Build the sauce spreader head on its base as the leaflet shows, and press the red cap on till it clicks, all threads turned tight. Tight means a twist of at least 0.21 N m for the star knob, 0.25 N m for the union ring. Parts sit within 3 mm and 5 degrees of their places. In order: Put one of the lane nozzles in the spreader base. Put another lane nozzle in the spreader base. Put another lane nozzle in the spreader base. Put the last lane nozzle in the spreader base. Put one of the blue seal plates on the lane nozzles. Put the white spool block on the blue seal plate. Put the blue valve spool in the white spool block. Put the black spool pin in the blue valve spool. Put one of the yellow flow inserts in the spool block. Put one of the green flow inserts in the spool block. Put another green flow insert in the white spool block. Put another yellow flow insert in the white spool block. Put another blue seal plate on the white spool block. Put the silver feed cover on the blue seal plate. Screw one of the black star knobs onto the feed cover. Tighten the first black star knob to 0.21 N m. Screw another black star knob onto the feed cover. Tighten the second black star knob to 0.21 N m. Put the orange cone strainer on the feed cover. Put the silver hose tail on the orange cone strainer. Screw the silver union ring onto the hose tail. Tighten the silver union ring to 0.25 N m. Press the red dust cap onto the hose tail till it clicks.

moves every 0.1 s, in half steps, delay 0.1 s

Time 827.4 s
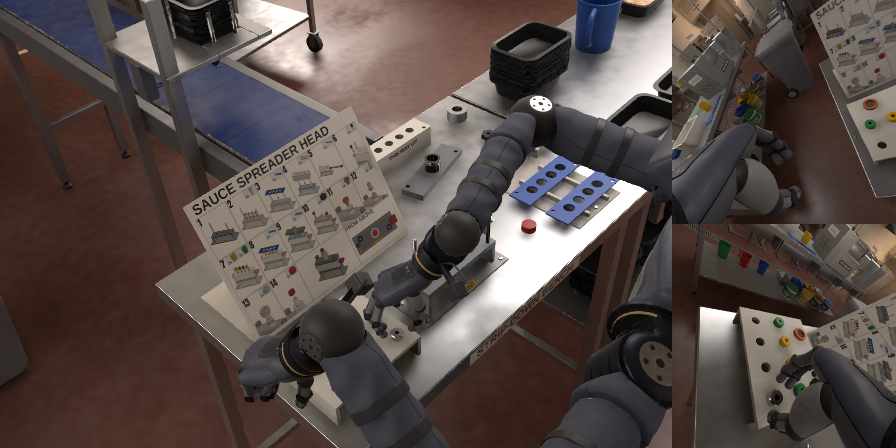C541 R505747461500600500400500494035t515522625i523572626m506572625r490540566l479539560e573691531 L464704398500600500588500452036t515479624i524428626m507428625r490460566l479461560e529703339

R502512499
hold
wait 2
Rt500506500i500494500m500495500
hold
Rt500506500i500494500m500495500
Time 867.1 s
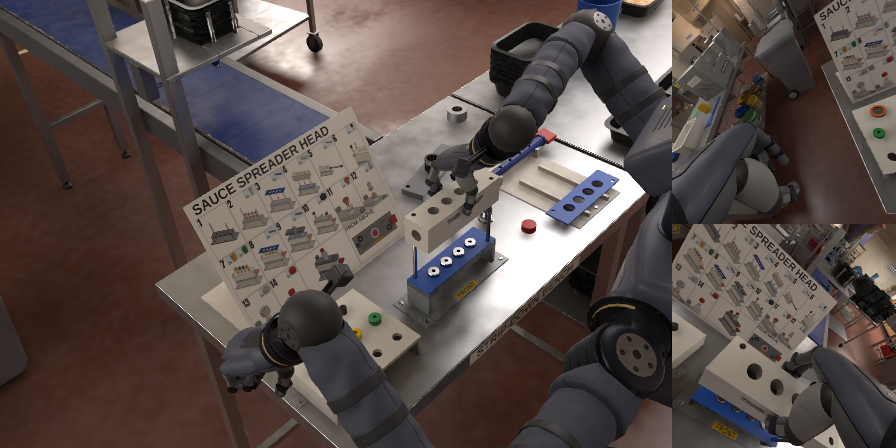C541 R534713504501600501430500572049t515516624i523580626m505580626r490543556l478541551e598662552 L458704402500600500588500452014t515474624i515433625m506457575r490460566l479461560e523703343

R500498500
R500498500
R499498498
R503496497
R506496498
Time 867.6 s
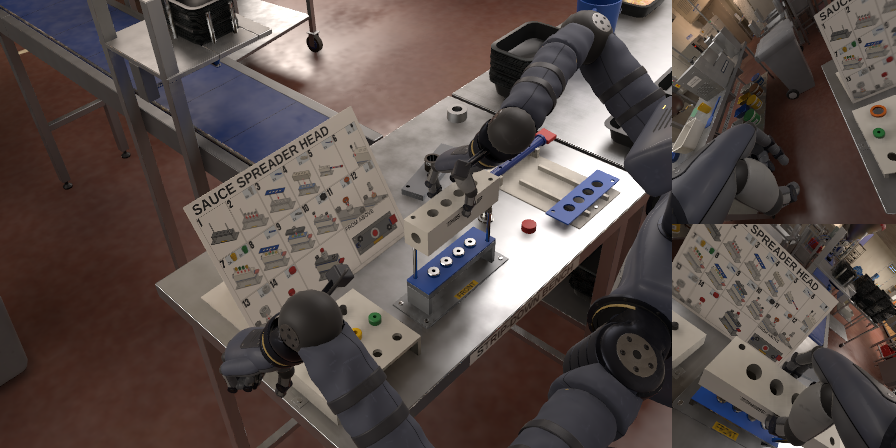C541 R533714504501600501430500572049t515515624i523580626m505580626r490543556l478541551e597662552 L458704402500600500588500452014t515474624i515433625m506457575r490460566l479461560e523703343

R505496502
hold
R501498502
R500502500
R499504498
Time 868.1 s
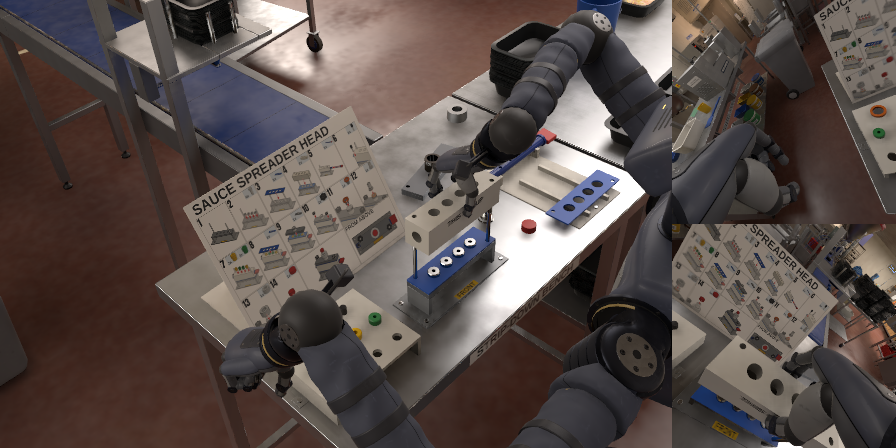C541 R534715504501600501430500572049t515515624i523580626m505580626r490543556l478541551e598662552 L458704402500600500588500452014t515474624i515433625m506457575r490460566l479461560e523703343

R499506498
Rt502542485i499478495m500477493
hold
hold
hold
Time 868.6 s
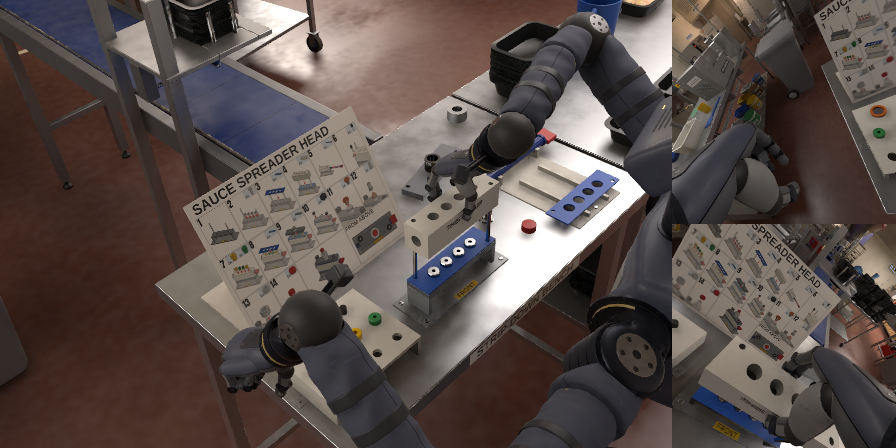C541 R533717504501600501430500572049t515515624i524580626m506580626r490543556l478541551e597663552 L458704402500600500588500452014t515474624i515433625m506457575r490460566l479461560e523703343

hold
R502504499
R502516499
R502532499
R500542500
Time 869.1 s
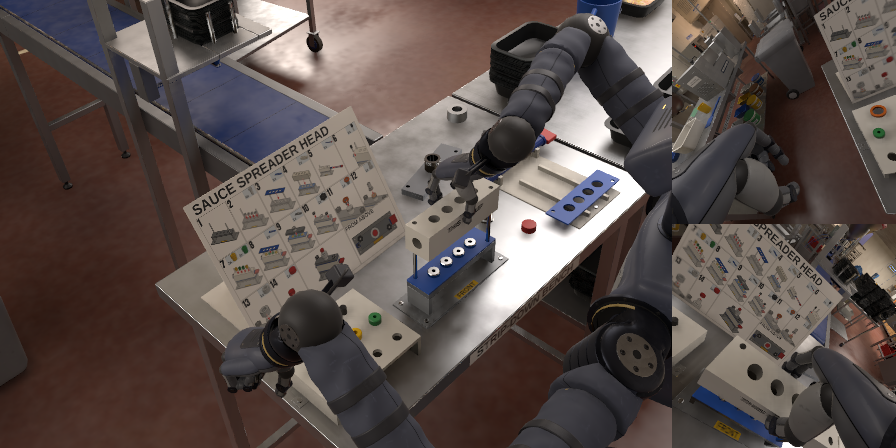C541 R534719504501600501431500572049t515515624i524579625m506580626r490543556l478541551e596664552 L458704402500600500588500452014t515474624i515433625m506457575r490460566l479461560e523703343

R500548500e489516504
R502548499e489516504
R503546501e489518504
R502544499e489518504
R502534499e490514502
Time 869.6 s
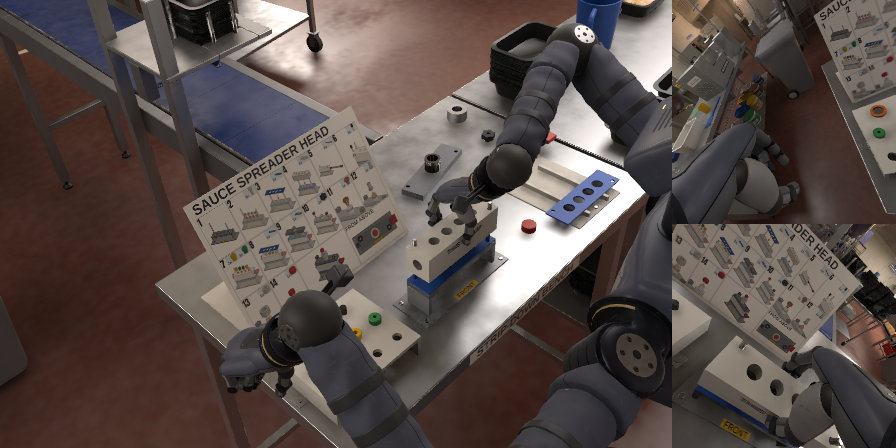C541 R534733504501600501431500572049t515515624i524579625m506579626r490543556l478541551e593669554 L458704402500600500588500452014t515474624i515433625m506457575r490460566l479461560e523703343

R500522500e495508504
R500512500
R502506499
hold
hold
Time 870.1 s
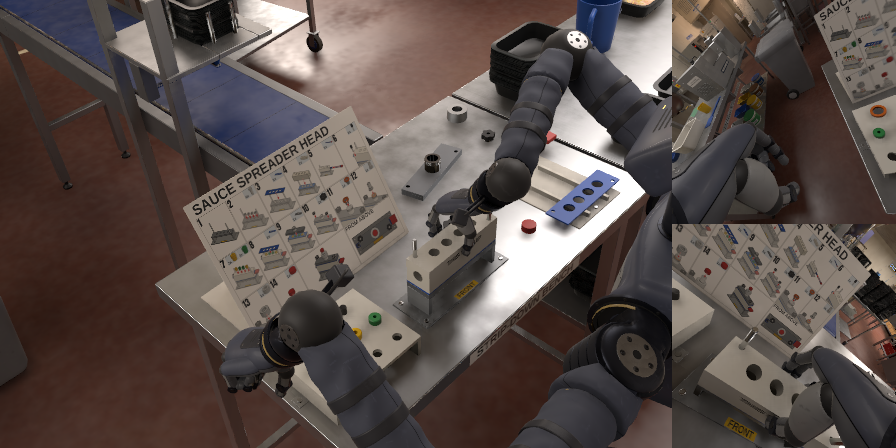C541 R534739504501600501431500572049t515515624i524579625m506579626r490543556l478541551e591671554 L458704402500600500588500452014t515474624i515433625m506457575r490460566l479461560e523703343

R500500500t502533491i499484497m500483495
R500500500500498500500t500512499i500495500m500494499
Rt500499500i500501500m500501500
Rt500498500i500502500m500502500
Rt500498500i500503500m500503500
R502496499t500497500i500504500m500504500
R502474499t500488499i500511500m500511500r500500503l500500503
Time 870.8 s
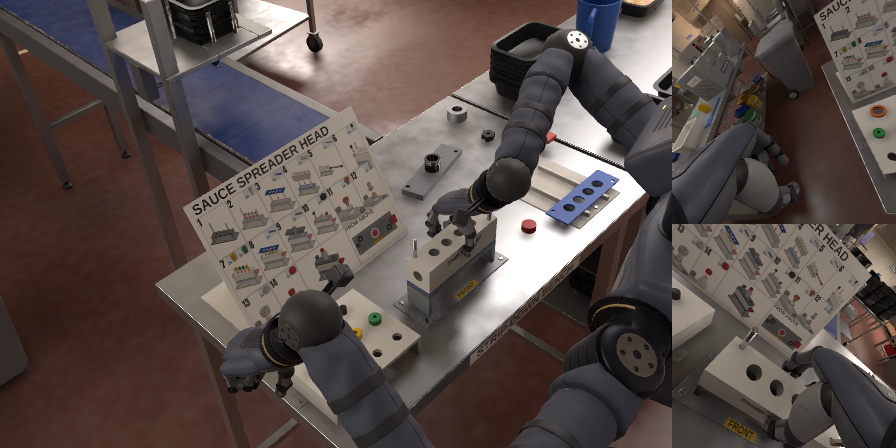C541 R534739504501600501430500571055t515512624i524582626m506582626r490543556l478541551e591672554 L458704402500600500588500452014t515474624i515433625m506457575r490460566l479461560e523703343

R503452508t500490500i500509500m500508500r500499504l500499503
R504450541500498500500t500495500i500504500m500504500r500498507l501498506
R508460576500496500500r500499504l501499503
R513478600498496501500r500501503l500500503e581514560
R513494610498496501500t500501500r500500502l500500502e586524560
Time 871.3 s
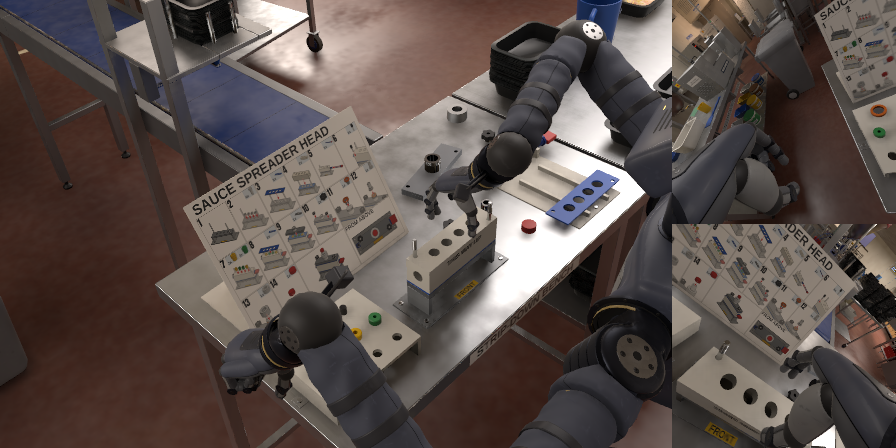C541 R534730510501600501429500571074t515502624i524591626m506591626r490541562l478540556e600670559 L458704401500600500588500452014t515474624i515433625m506457575r490460566l479461560e523703343

R513504610500494500500r500500502e582534555
R512510608e579536548
R512512608501496502500r500499501l501500501
R513514610501496502500
R514516610500496500500r500499501
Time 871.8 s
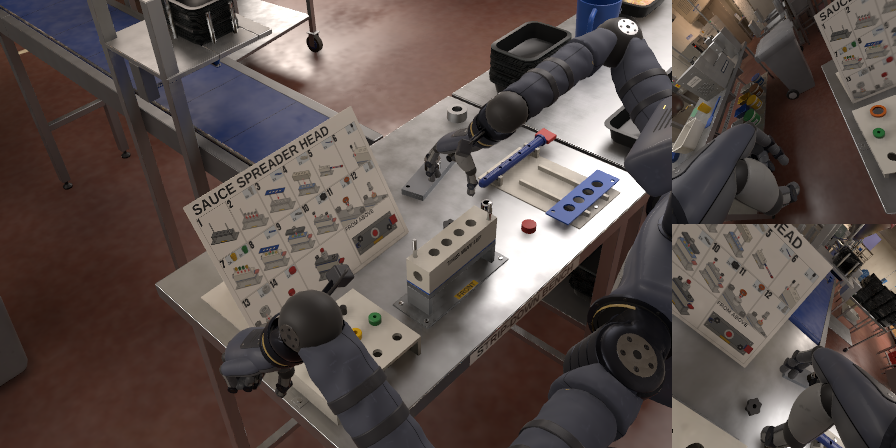C541 R538730542501600500426500567073t515503624i524591626m506591626r490541565l478539559e622679573 L458704402500600500588500452014t515474624i515433625m506457575r490460566l479461560e523703343

R514520608500496500500
R511522607500494500500e556530514
R511524607
R513528606501496502500
R512534604501496502500
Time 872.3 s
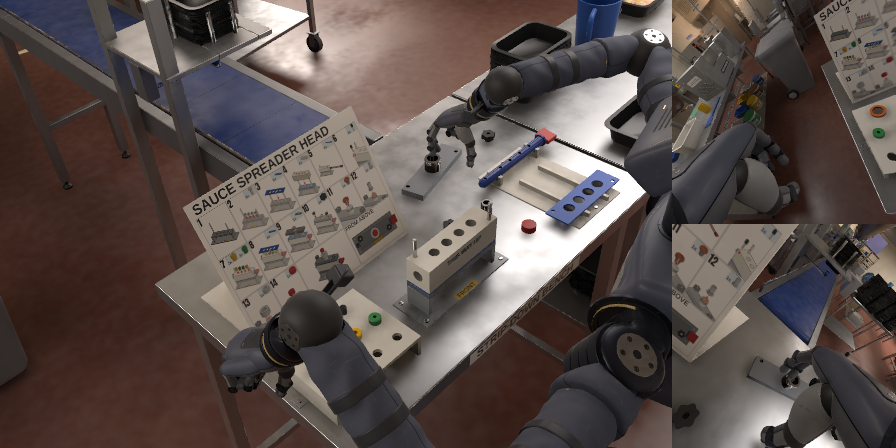C541 R541735571501600500423501564073t515503624i524591626m506590626r490540566l479540559e638689579 L458704402500600500588500452014t515474624i515433625m506457575r490460566l479461560e523703343

R512540602501496502500
R510548592500496500500
R508550567e511516502
R504546541503498501500
R502526518
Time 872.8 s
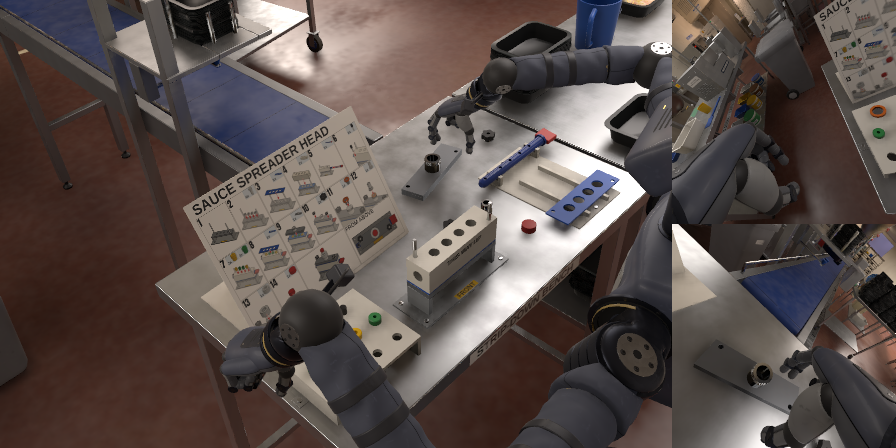C541 R544747596501600499421501561073t515503624i524591626m506590626r490540566l479540559e644696580 L458704402500600500588500452014t515474624i515433625m506457575r490460566l479461560e523703343

hold
hold
hold
hold
hold
B496500495
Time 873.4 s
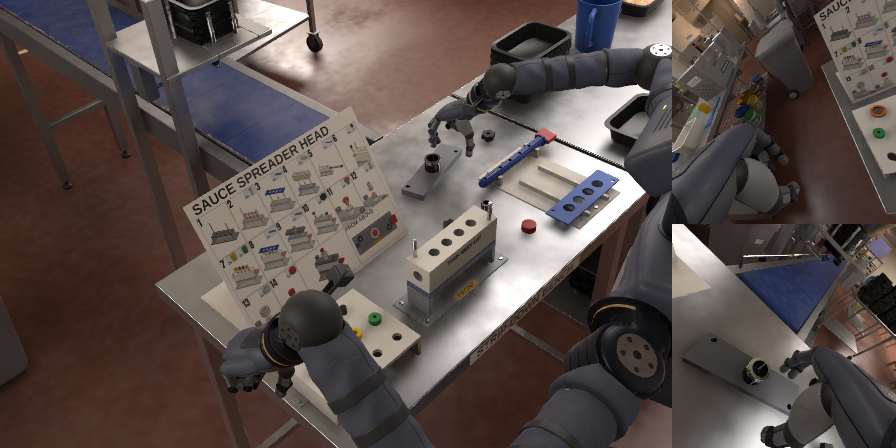C541 R544750598500600500420500560073t515503624i524591626m506590626r490540566l479540559e645698580 L458704402500600500588500452014t515474624i515433625m506457575r490460566l479461560e523703343

B484500480
R504498499 B469501462
R512496498 L510494498 B460502451
L513492500 B460502453
B470501466
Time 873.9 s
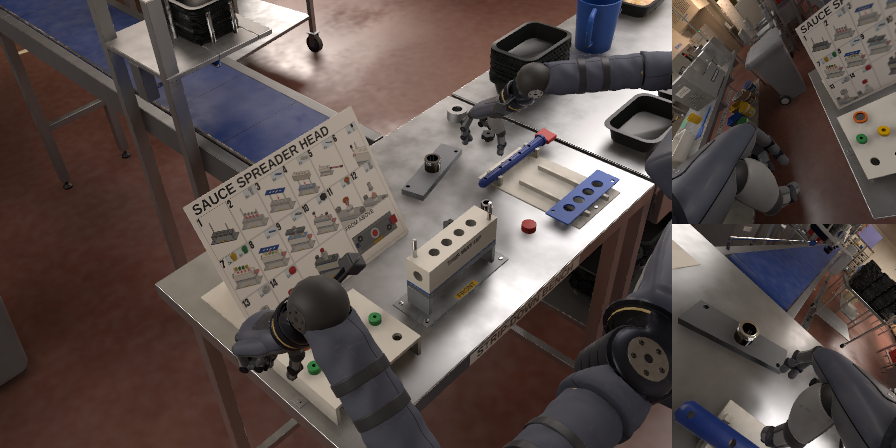C541 R563751599501600500425500566073t515503624i524591626m506590626r490540566l479540559e667698571 L461705410501600500584499446014t515474624i515433625m506457575r490460566l479461560e522703347

L492506501 B486500485
R484504502 L485510499
hold
hold
hold
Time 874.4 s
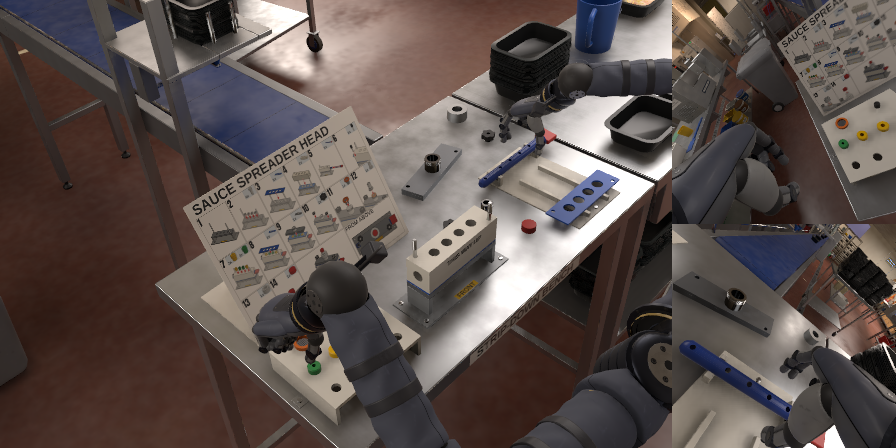C541 R584751597500600500431500572073t515503624i524591626m506590626r490540566l479540559e681698563 L468705417500600500579500439014t515474624i515433625m506457575r490460566l479461560e523703348

hold
hold
L496502501
hold
hold
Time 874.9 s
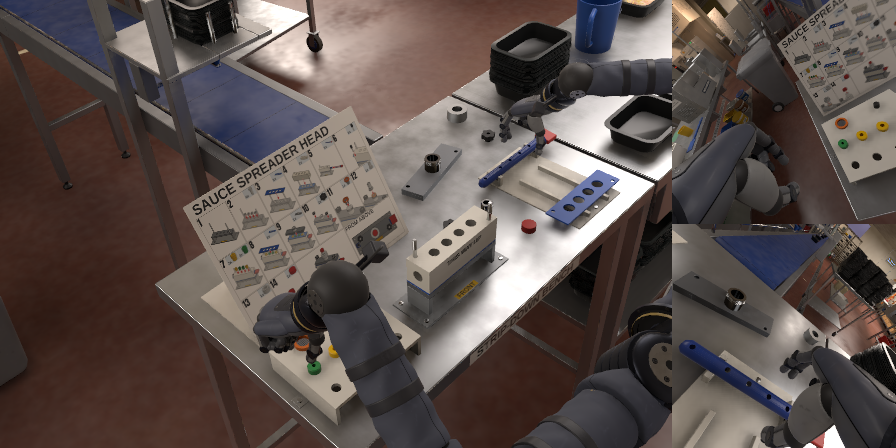C541 R584750597500600500431500572073t515503624i524591626m506590626r490540566l479540559e681698563 L468704416500600500579500439014t515474624i515433625m506457575r490460566l479461560e523703348

Rt500505500i500497500m500496500
Rt500512500i500489500m500488500
R500502500t500512500m500488500
R500504500t500511500i500489500m500488500
R502506499t500503500i500495500m500494500
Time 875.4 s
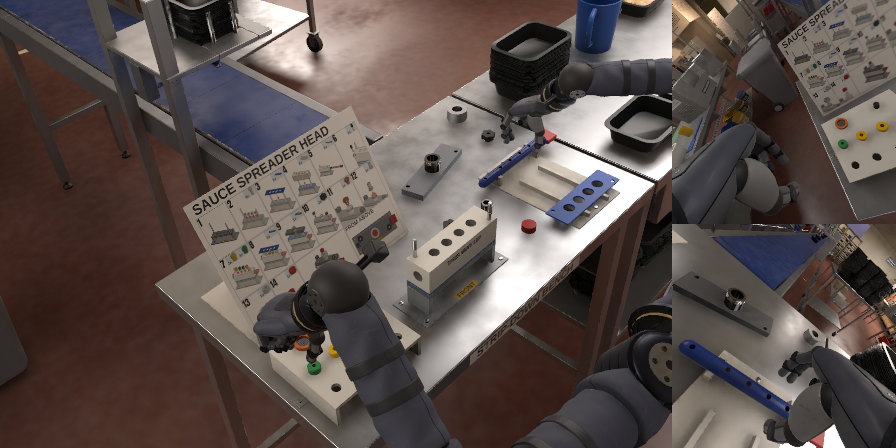C541 R584750597500600500431500572057t515511624i524584626m506583626r490540566l479540559e681698563 L469704416500600500579500439014t515474624i515433625m506457575r490460566l479461560e523703348

R502508499t500502500i500494500m500496500
R500510500t500503500
R499512498
R499514498t500505499i499496499m500497499
R500518500t500501500i500500499m500500499
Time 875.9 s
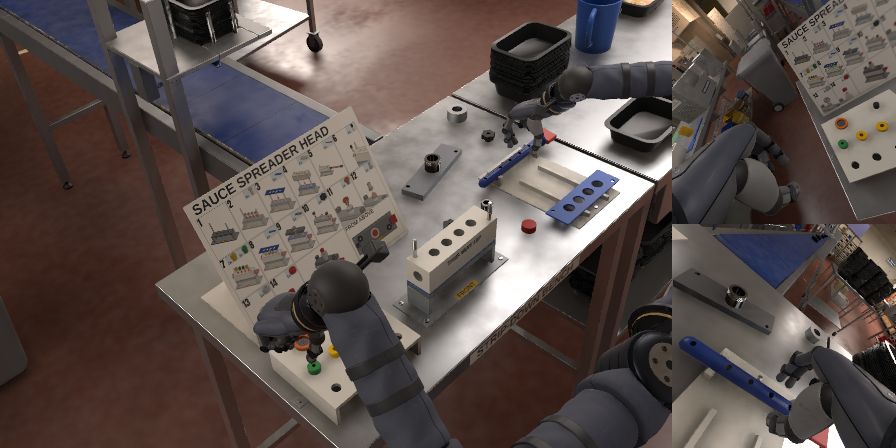C541 R585753596500600500431500572040t515519624i524574626m506574626r490540566l479540559e681698563 L469704417500600500579500439014t515474624i515433625m506457575r490460566l479461560e523703348

R501522502i500501500
R500522500
R500514500
hold
hold
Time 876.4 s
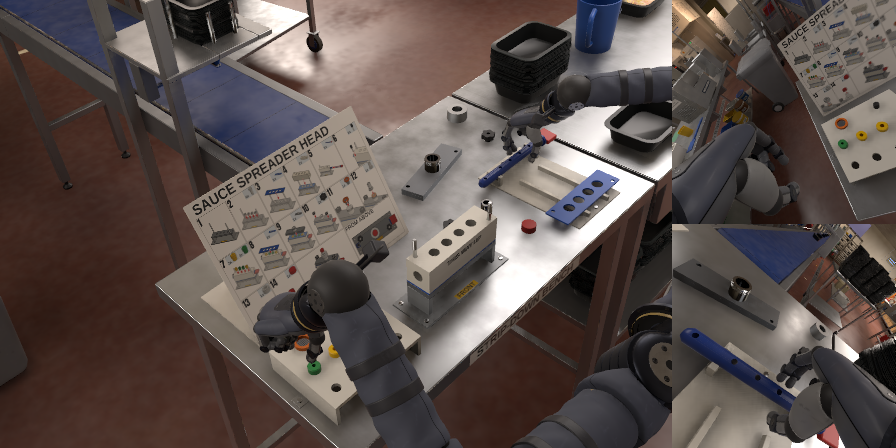C541 R585758596500600500431500572039t515520624i524574625m506573625r490540566l479540559e681700564 L469704417500600500579500439014t515474624i515433625m506457575r490460566l479461560e523703348

Rt500504500i500495500m500497500
Rt500505500m500496500
Rt500505500i500494500m500496500
Rt500504500i500494500m500496500
Rt500504500i500494500m500496500
Rt500504500i500494500m500496500
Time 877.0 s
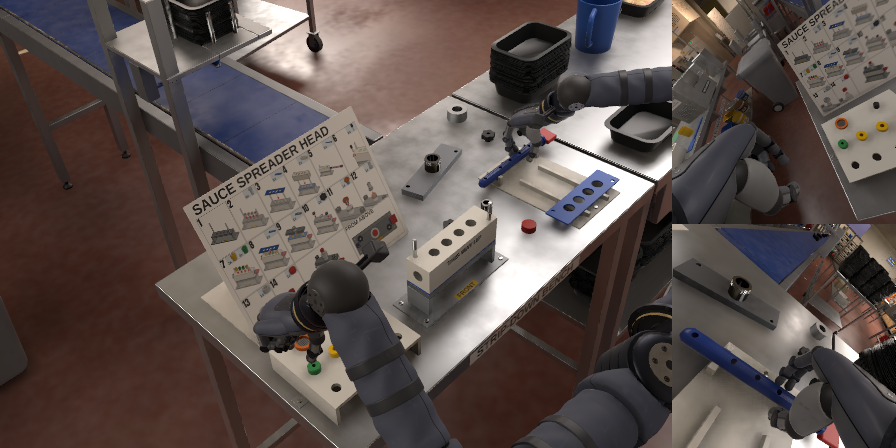C541 R585757597500600500431500572027t515525624i524567626m506569625r490540566l479540559e681700564 L469704416500600500579500439014t515474624i515433625m506457575r490460566l479461560e523703348

Rt500504500i500499500m500496501
Rt500504500m500496500
Rt500504500m500495500
Rt500501499i500497499m500499499
Rt501508498i499493498m500495498r500500499
Rt501516495i498489497m500491496r500500497l500500497
R501496497t502521493i498487496m500489495
